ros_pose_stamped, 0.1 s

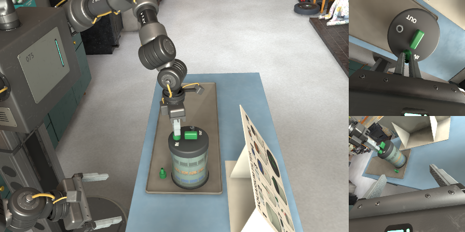R 447 -322 239, 57 66 -49, 55 -75 -37, 110. L 547 -5 219, 0 0 -100, 40 -92 0, 12. Camera 779 -793 901, -23 76 -60, 97 24 -6
right_pose: {position: {x: 0.4466, y: -0.3217, z: 0.2391}, orientation: {x: -0.844, y: -0.176, z: -0.405, w: 0.306}}
right_gripper: {position: 0.1100}
left_pose: {position: {x: 0.5467, y: -0.0050, z: 0.2195}, orientation: {x: -0.979, y: -0.205, z: 0.001, w: 0.001}}
left_gripper: {position: 0.0115}

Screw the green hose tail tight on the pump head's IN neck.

right_pose: {position: {x: 0.4469, y: -0.3220, z: 0.2390}, orientation: {x: -0.843, y: -0.176, z: -0.405, w: 0.307}}
left_pose: {position: {x: 0.5478, y: -0.0056, z: 0.2203}, orientation: {x: -0.992, y: -0.127, z: 0.001, w: 0.001}}
left_gripper: {position: 0.0265}
